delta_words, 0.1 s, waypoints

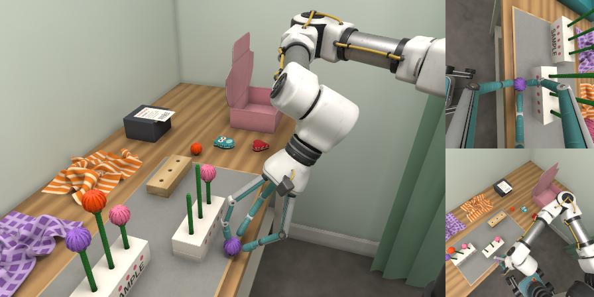R 27 490 476, -51 85 -11, -60 -26 75, 33, tips 0 -24 199, 20 11 198, -19 11 199. Camera 1362, 0 51 86, 100 1 0

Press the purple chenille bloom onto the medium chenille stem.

R left 8 down 12 near 1 tipaway 0 open 5t500498501i503502502m497502501
